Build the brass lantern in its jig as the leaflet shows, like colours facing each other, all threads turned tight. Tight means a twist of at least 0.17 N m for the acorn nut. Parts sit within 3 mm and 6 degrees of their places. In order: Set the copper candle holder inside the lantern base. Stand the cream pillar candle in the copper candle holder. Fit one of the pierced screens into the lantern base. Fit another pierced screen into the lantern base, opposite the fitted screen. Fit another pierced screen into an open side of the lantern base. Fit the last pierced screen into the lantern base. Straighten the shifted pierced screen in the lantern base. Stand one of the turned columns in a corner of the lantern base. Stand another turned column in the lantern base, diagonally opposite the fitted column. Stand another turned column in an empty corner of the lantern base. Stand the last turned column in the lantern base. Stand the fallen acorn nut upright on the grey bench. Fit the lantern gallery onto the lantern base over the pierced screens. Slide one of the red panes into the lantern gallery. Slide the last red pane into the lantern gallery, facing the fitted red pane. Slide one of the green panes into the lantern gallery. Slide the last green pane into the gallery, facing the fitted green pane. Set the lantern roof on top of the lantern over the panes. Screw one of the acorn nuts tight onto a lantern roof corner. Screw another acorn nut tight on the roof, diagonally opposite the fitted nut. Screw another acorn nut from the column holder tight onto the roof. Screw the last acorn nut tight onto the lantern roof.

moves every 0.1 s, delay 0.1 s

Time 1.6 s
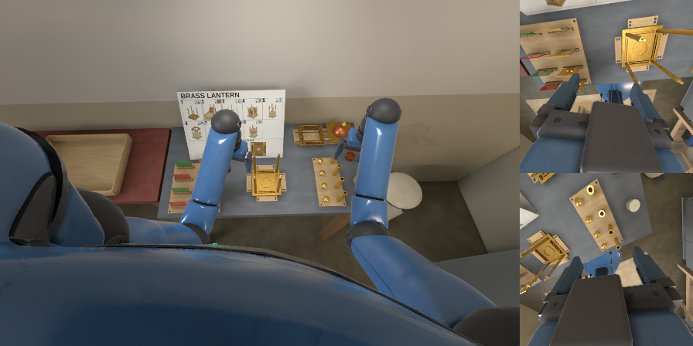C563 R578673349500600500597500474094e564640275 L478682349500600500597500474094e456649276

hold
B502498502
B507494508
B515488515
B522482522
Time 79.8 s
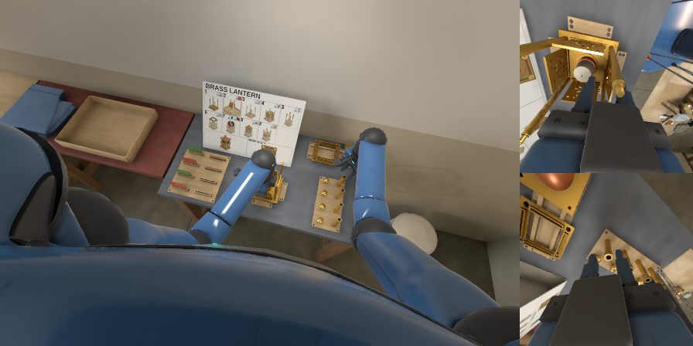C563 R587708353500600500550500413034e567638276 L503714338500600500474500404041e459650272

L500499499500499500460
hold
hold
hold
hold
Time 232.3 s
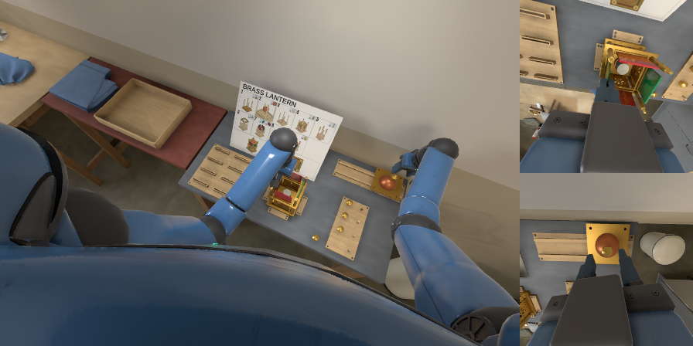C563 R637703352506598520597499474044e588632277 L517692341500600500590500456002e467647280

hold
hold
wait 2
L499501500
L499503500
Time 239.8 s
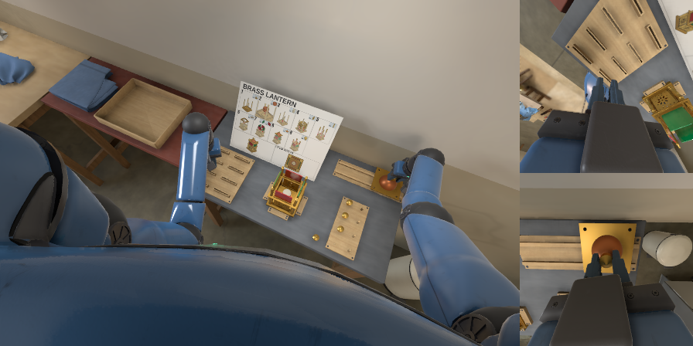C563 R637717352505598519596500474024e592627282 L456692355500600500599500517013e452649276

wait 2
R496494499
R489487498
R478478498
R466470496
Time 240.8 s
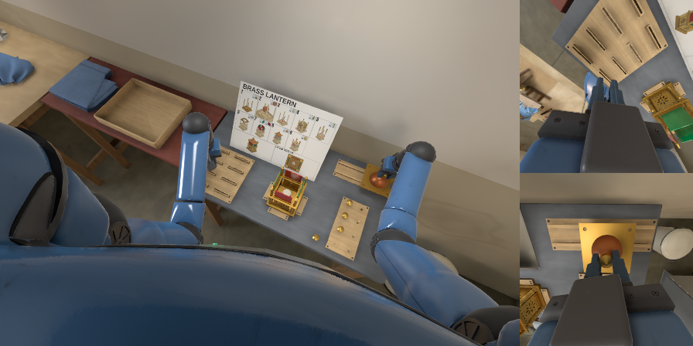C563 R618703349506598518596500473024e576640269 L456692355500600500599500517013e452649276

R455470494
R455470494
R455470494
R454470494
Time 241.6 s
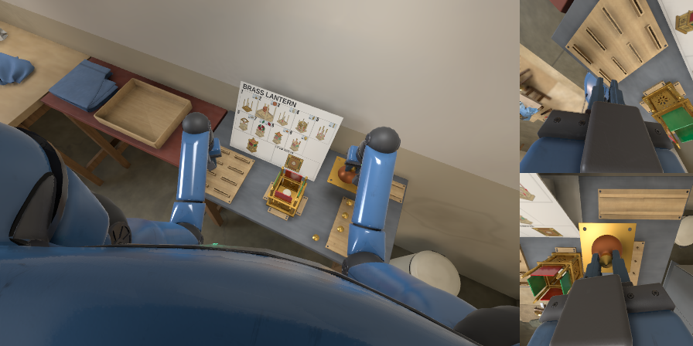C563 R578678343506598518596499473024e560647258 L456692355500600500599500517013e452649276

R448485493
R447488493
R447492493
R447495493
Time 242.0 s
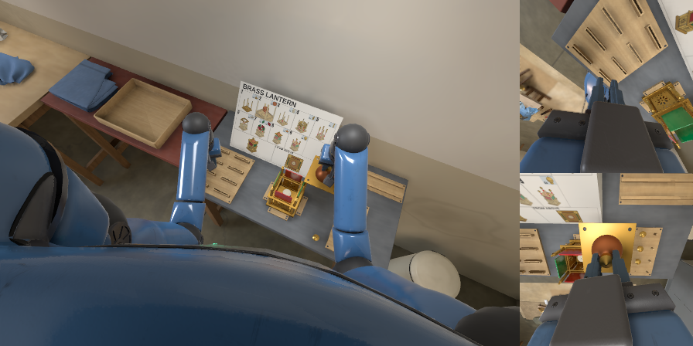C563 R555672340506598518596499473024e554647256 L456692355500600500599500517013e452649276

R448498493
R451500494
R464503495
R479507497
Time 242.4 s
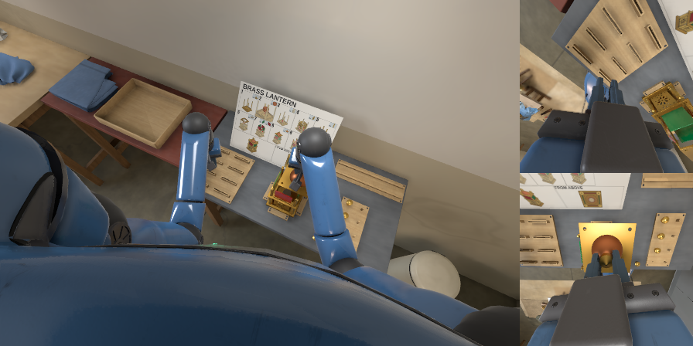C563 R533672337506598518596499473024e549647256 L456692355500600500599500517013e452649276

R491506499
hold
hold
hold
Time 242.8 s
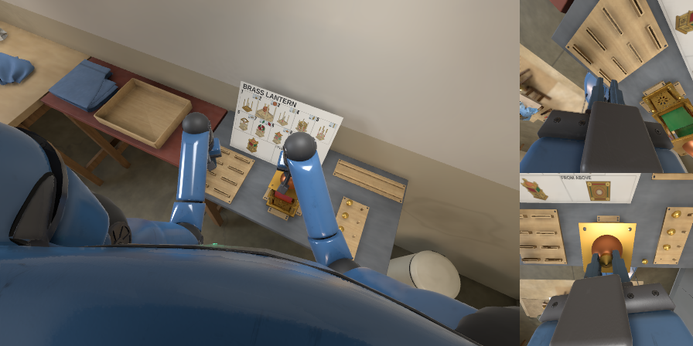C563 R527674336505598519596500473024e548647255 L456692355500600500599500517013e452649276

hold
hold
R499498499
R499497499
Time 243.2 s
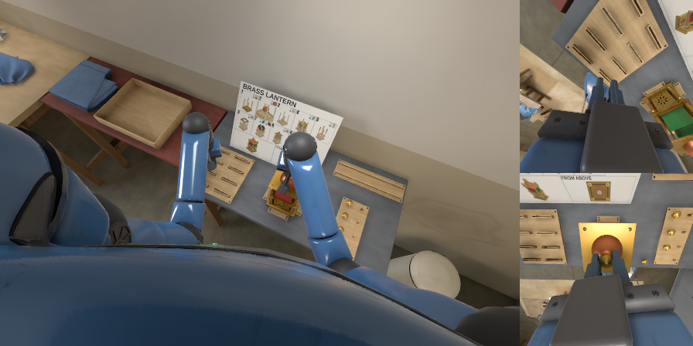C563 R527674336505598519596500474024e548647255 L456692355500600500599500517013e452649276

R499497499
R499497499501500500500
hold
R500498499
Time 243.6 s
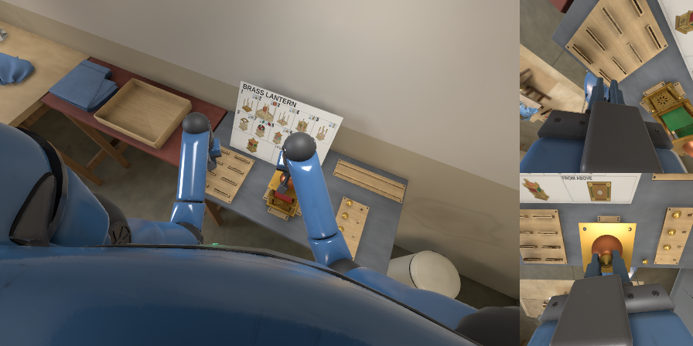C563 R527674336505598519596500474024e547647255 L456692355500600500599500517013e452649276

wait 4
R500499499
R500501499
R500502499
R501503498499500500500
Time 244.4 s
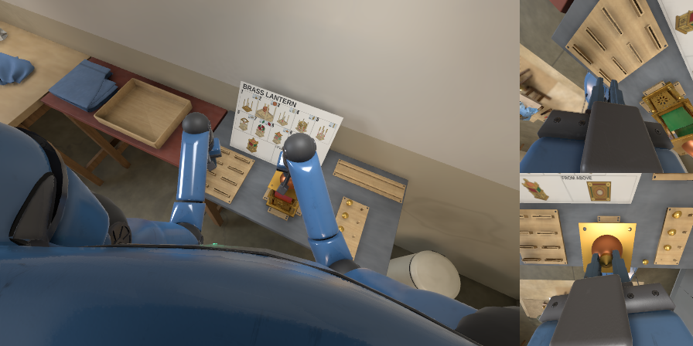C563 R527675336505598519596500474024e548647255 L456692355500600500599500517013e452649276

R501504498
R500504499
R500503499
R500503499
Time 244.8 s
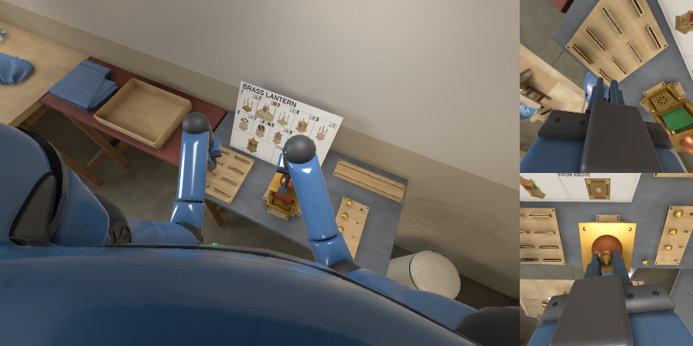C563 R527677336505598518596500474024e548648254 L456692355500600500599500517013e452649276

R500503499
R500503499
R500502500
R500500500
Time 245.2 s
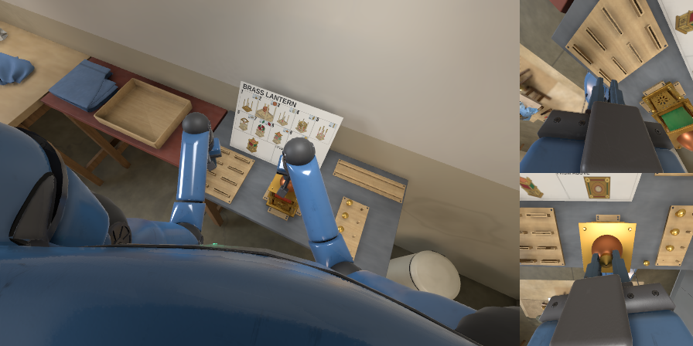C563 R527680336505598518596500474024e548648253 L456692355500600500599500517013e452649276

hold
hold
hold
R500500499500500500514
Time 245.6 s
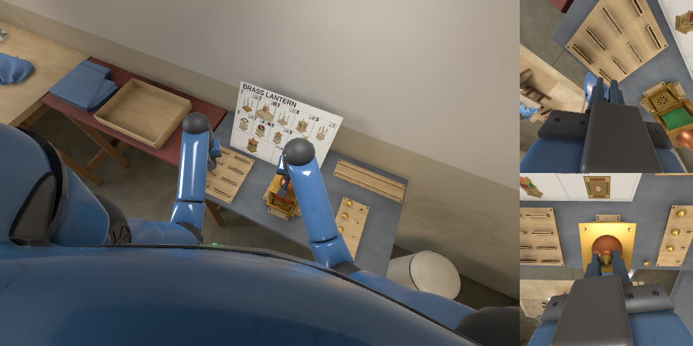C563 R527680336505598518596500474024e548648253 L456692355500600500599500517013e452649276

hold
hold
hold
R500500500
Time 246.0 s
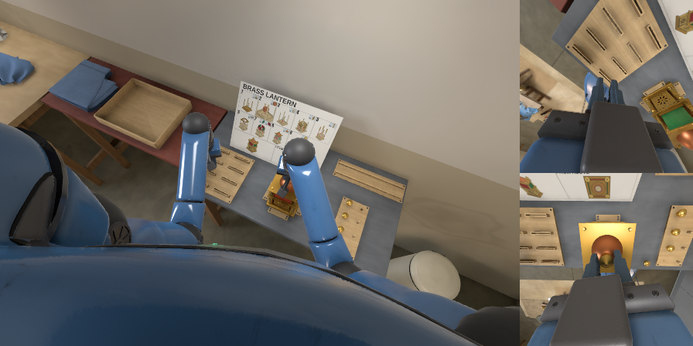C563 R527680336505598518596500474036e548648253 L456692355500600500599500517013e452649276

hold
hold
hold
hold
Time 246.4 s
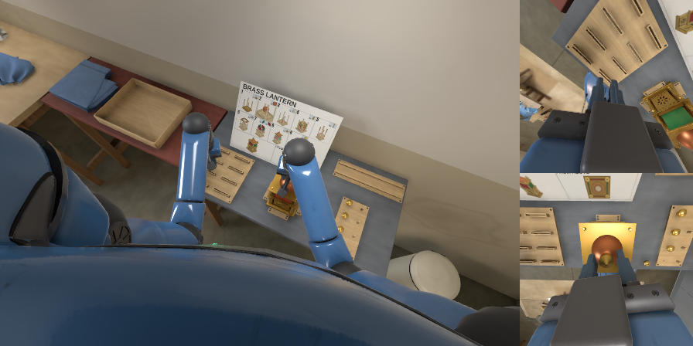C563 R527680336505598518596500474038e548648253 L456692355500600500599500517013e452649276

L500499499
R500495500e500496500 L500495499e500496500
R500490500e500490500 L500490500e500490501
R500488500e500488500 L500488500e500488501
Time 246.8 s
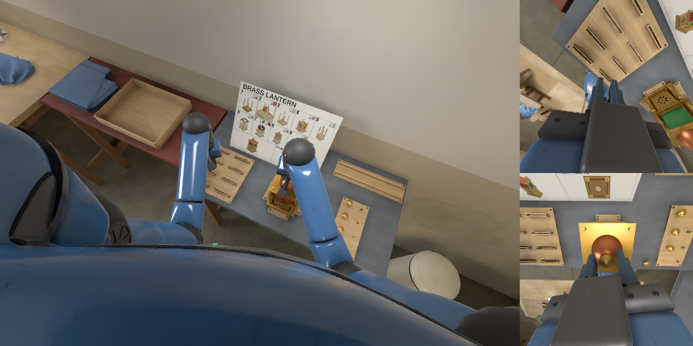C563 R527680336505598518596500474038e548648253 L456692355500600500599500517013e452649276

R500493499e500492499 L500493500e500492500
hold
hold
hold
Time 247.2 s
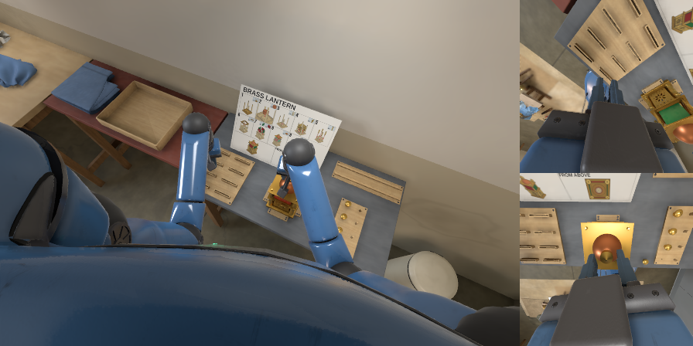C563 R527680336505598518596500474038e548648253 L456692355500600500599500517013e452649277

hold
hold
R500490500500496500500
R501481500500492500500
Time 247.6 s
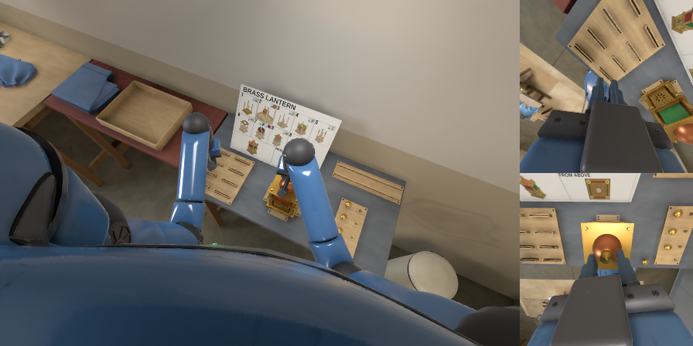C563 R527680336505598518596500474038e548648253 L456692355500600500599500517013e452649276

R510479499500488500500
R520482498501485499504
R531488498501483499500
R539496497501482499500
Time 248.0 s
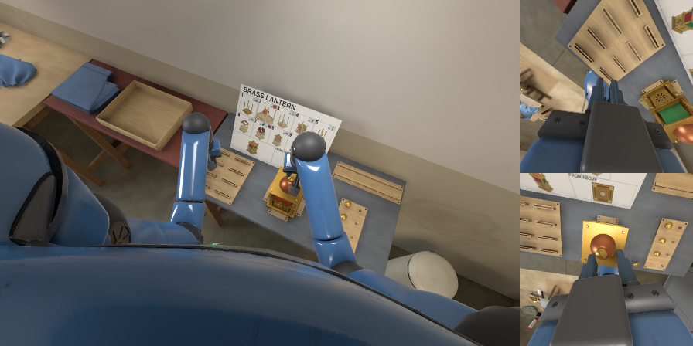C563 R533671335502598520600499495038e551648253 L456692355500600500599500517013e452649276

R540505496500482499500
R538513496499482499500
R535519497498482499500
R533524497498482499500
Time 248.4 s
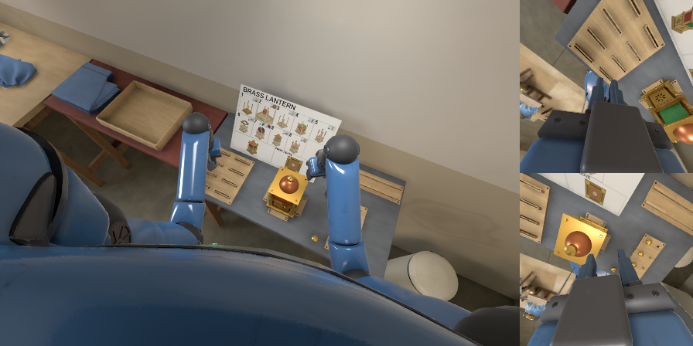C563 R549674334497598520598499519042e554649250 L456692355500600500599500517013e452649277

R531527497497483498500
R530528496497483498500
R530530496497482498500
R529532496496482498500
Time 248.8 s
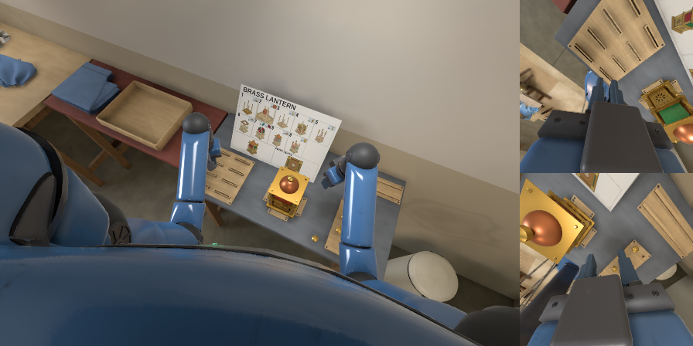C563 R563685333494599514589499545042e557649248 L456692355500600500599500517013e452649276

R528533497496483497500
R529533497496483496500
R529533496496482496500
R528533497497482497500
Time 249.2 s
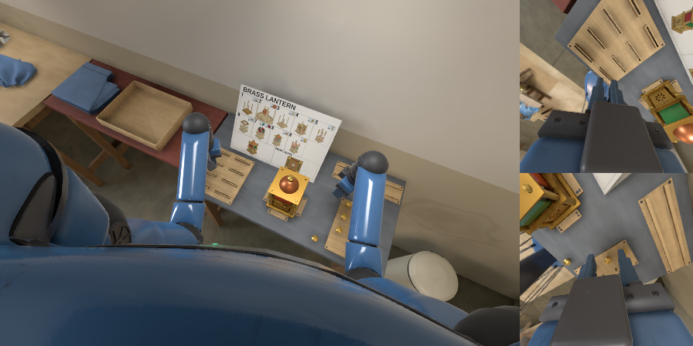C563 R576700331495600506574499567042e560649250 L456692355500600500599500517013e452649276

R529533497498483497500
R527532497498484496500
R519527498498488497500
R511520499499494498500
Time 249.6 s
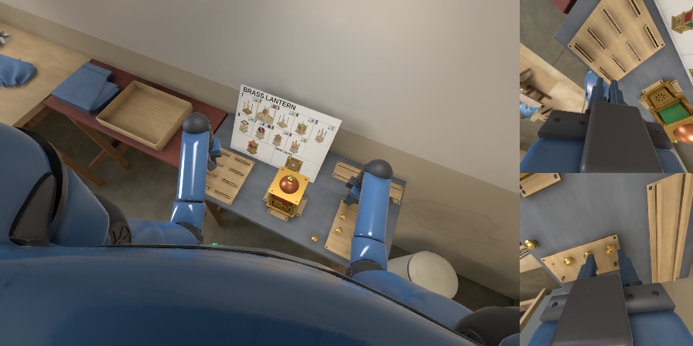C563 R589716330499600501553500584042e563648254 L456692355500600500599500517013e452649276

R505511499500498499500
hold
hold
hold
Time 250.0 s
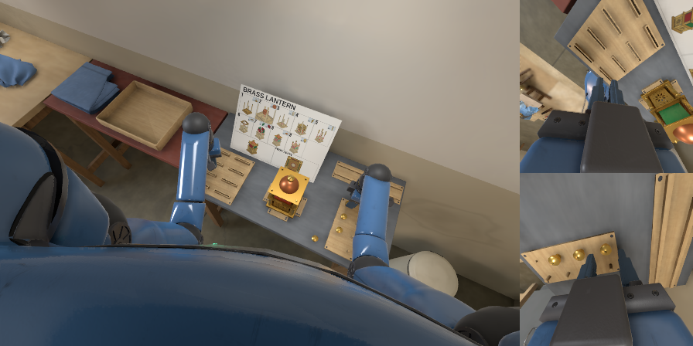C563 R592721329500600500548500588042e564647256 L456692355500600500599500517013e452649276

hold
hold
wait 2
R500500501
hold
